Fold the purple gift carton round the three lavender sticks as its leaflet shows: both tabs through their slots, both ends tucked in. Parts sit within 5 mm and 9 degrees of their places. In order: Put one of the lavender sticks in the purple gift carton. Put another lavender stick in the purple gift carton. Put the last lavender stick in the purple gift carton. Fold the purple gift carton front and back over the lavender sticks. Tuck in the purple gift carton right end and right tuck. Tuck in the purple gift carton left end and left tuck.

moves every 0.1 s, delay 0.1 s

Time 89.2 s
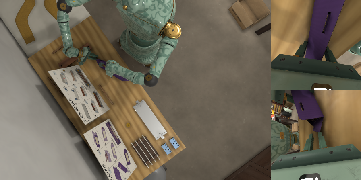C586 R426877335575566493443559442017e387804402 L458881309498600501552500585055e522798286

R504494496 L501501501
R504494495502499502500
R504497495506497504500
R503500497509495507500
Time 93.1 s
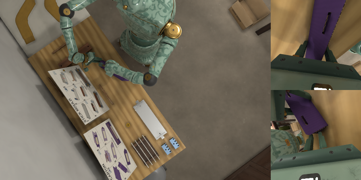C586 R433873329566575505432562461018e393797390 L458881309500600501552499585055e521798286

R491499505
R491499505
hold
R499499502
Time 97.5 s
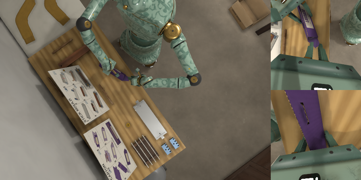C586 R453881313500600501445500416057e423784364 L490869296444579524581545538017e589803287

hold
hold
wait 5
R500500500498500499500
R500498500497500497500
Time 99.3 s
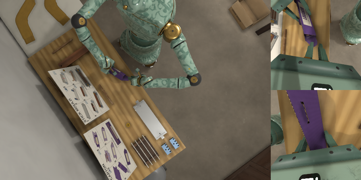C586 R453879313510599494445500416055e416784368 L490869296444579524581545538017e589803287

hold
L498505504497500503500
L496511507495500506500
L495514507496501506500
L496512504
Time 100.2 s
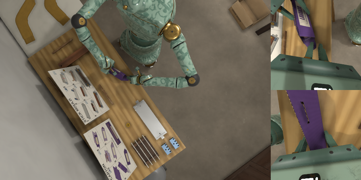C586 R453879313510599494445500416055e416784368 L487875298439577520578552535017e587806287

L496500497504500494500
L498499498508500488500e480492491
L498498499510499485500
L498497500511499484500
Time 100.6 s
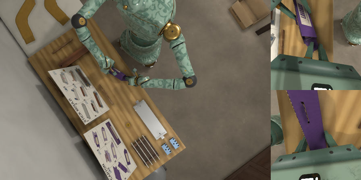C586 R453879313509599494445500417055e416783368 L485875296446580525582543538017e582805284

L499497500511499484500
L499497500511499484500
L499498499511499484500
L498498499511498484500
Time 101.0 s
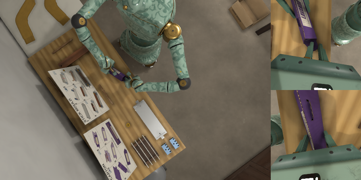C586 R453879313509599494445500417052e416783368 L484874296464585538588517544017e572803281

L498498499511498485500
L498497499511498485500
L497498499511498485500
L496498499510498485500
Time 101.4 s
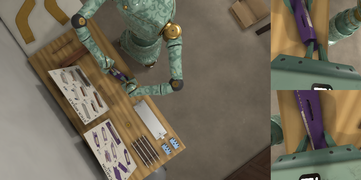C586 R453879313509599494445500416052e416784368 L483873296482583552588490547017e560802279

L496498498508498487500
L495497498507498488500
L496498498505499491500
L496499499503500494500
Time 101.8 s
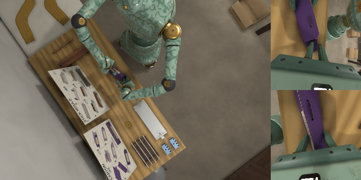C586 R453879313510599494445500416052e416784368 L482872295496578563582467547017e548803279

L498499500
L500499500
L507497495
L513496491500498501500
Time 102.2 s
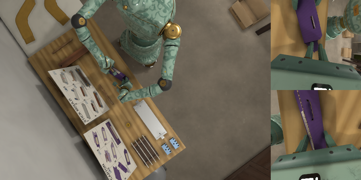C586 R453879313510599494445500416052e416784368 L480872294500576565580461546017e544803279

L515498492501492499500
L514500496502486495500
L513502499504484494500
L512503500504483494500
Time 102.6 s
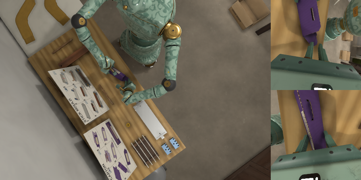C586 R453879313510599494445500416052e416784368 L486871291495575566574458553017e551803279

L511504501504483493500
L511503500504483493500
L511503500504483494500e518500501
L510504501504483494500
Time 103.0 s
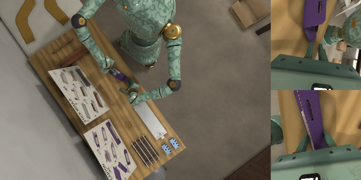C586 R453879313510599494445500416052e416784368 L491873291486572568554448566017e560804279

L505506503502483495500
L499509506501483497500
L493507508500486500500
L490504509500490501500
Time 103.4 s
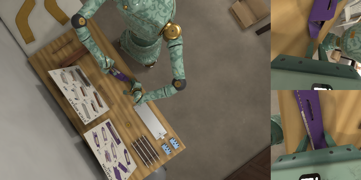C586 R453879313510599494445500416052e416784368 L493876292474571565533443575017e567805280

R500501500501500502500 L493500506501495502500
R500503500502500504500 L497499502502498503500
R501504500503500505500 L499499501503499505500
R501504500503500505500 L499499501503500505500
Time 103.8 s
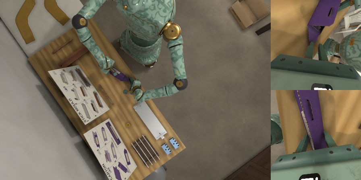C586 R453880313507600495445500416052e418784367 L490877295467570564527442577017e570807281

R501506500503500504500 L498499501502500504500
R501507500504500504500 L497500501502500503500
R501508501 L496497500
L494495500
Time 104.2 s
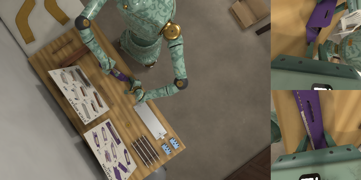C586 R453880313500600498445498416052e422783365 L489876295462565566530441575017e570809281

L493495501500502497500
L494498502499503493500
L496500501497504489500
L498501500497505487500
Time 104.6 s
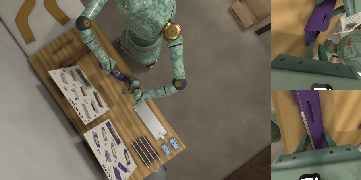C586 R453880313499600498445498416052e423783365 L487875296467567567529440575017e567808280

L499501500497506486500
L499502501497506486500
L499501500498504491500
hold
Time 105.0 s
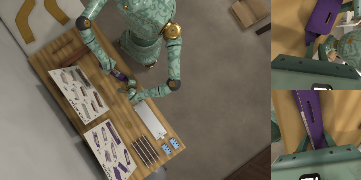C586 R453880313499600498445498416052e423783365 L486875296485574565523438575017e556804279

hold
hold
R500508501
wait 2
L499501499
hold
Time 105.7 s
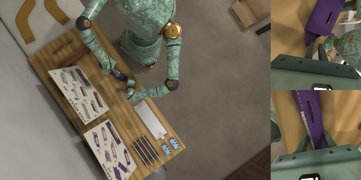C586 R453880313499600498445498416052e423783364 L486875296489575565523438575017e555804279

hold
hold
R500505501
R501502501502499499512
hold
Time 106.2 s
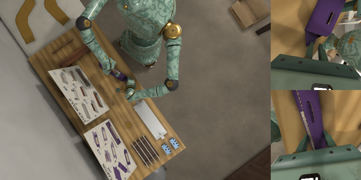C586 R453880313499600499445499416057e423783365 L486876296489575565523438575017e554804279

R500500501
hold
R500499501
hold
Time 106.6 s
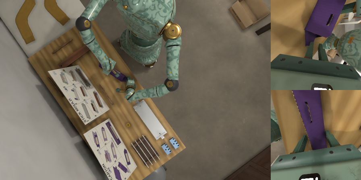C586 R453880313500600500446500416064e423783364 L486876296489575565523438575017e554804279

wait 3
R500503500
R500507500500500500497
hold
hold
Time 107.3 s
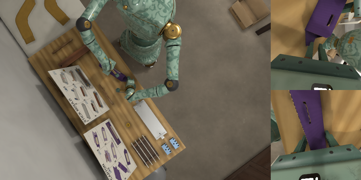C586 R453881313500600501446501416061e423785364 L486876296489575565523438575017e554804279

L500500500
R500502501
R500502501500500501497
hold
hold
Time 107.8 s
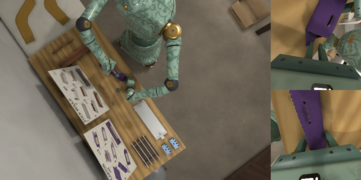C586 R453881313500600500446500416058e423784364 L486876296489575565523438575017e554804279

hold
hold
R500502500499500500482
hold
hold
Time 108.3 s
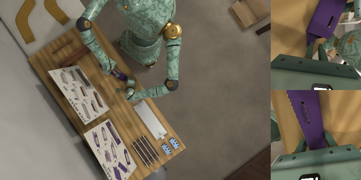C586 R453881313500600501446500416055e423784364 L486876296489575565523438575017e554804279

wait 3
L496501499500498500500
L492502498500494500500
L491502498500490500500
L493501499500488500500
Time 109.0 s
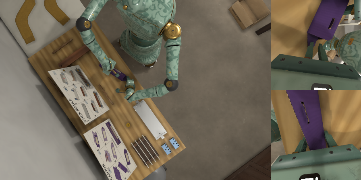C586 R453881313500600500446500416055e423784364 L484876296486575565520438576017e554804279

L496500500500490500500
L498499501500493500500
L498499501
L498499502
